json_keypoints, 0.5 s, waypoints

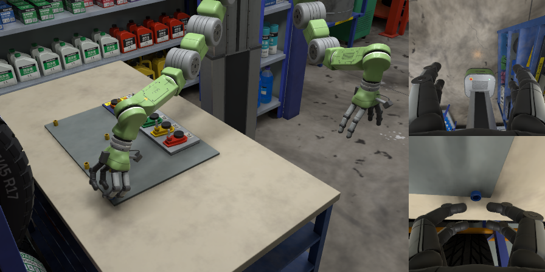R 425 -814 38, 12 -48 -87, 97 25 0, 31, tips 18 -23 130, 18 24 130, -18 24 131, -18 -23 130. L 601 57 76, 0 0 -100, 0 -100 0, 126, tips 18 74 147, 18 -74 147, -18 -74 147, -18 74 147. Base. Camera 1335 -1005 826, -72 42 -55, 51 86 -1
{"right": {"points": [409.9, -756.0, 142.4, 400.0, -820.2, 38.4, 449.4, -807.6, 38.4], "thumb": [18.4, -23.4, 130.1], "index": [18.4, 23.6, 130.4], "middle": [-18.4, 23.7, 130.7], "ring": [-18.4, -23.2, 130.4]}, "left": {"points": [601.1, 56.8, 196.1, 600.9, -16.1, 76.0, 600.9, 130.0, 76.2], "thumb": [18.4, 74.0, 146.6], "index": [18.4, -74.1, 146.5], "middle": [-18.4, -74.1, 146.5], "ring": [-18.4, 74.1, 146.5]}, "base": [0.0, 0.0, 0.000]}

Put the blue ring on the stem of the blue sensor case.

{"right": {"points": [410.1, -754.7, 122.7, 403.3, -818.2, 18.6, 446.6, -807.1, 18.7], "thumb": [18.4, -19.4, 130.1], "index": [18.4, 19.6, 130.4], "middle": [-18.4, 19.6, 130.7], "ring": [-18.4, -19.2, 130.4]}, "left": {"points": [601.0, 56.8, 196.1, 600.9, -16.2, 76.1, 600.9, 129.9, 76.2]}, "base": [0.0, 0.1, 0.000]}
